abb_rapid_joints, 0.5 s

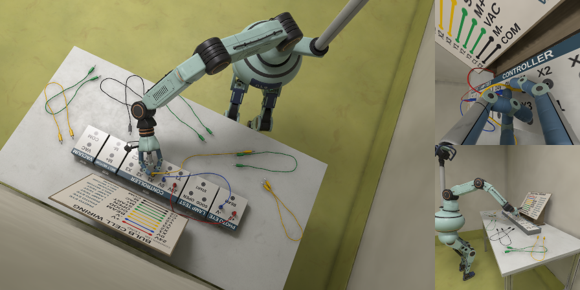R joints 53 62 67 86 60 55, 560 -457 98, 85 23 -48, -47 -11 -88, 21, tips 0 29 102, 12 6 147, -12 6 147. Torso joints 269. Base. Camera 881 -323 1531, -31 8 -95, -9 99 11
MoveAbsJ [53.2,61.6,66.8,86.2,59.7,55.5], vmax, fine, tool0;
g_MoveTo 21.1;
Set_thumb [0.0,28.8,102.3];
Set_index [12.2,6.3,147.0];
Set_middle [-11.8,6.1,147.0];
Set_torso [269.2];
Set_base [0.0,0.0,0.0];

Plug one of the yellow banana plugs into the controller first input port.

MoveAbsJ [53.2,61.6,66.7,86.2,59.7,55.5], vmax, fine, tool0;
g_MoveTo 0.0;
Set_thumb [0.0,28.3,101.8];
Set_index [-6.0,2.1,140.3];
Set_middle [5.7,0.3,139.1];
Set_base [0.0,-0.1,0.0];
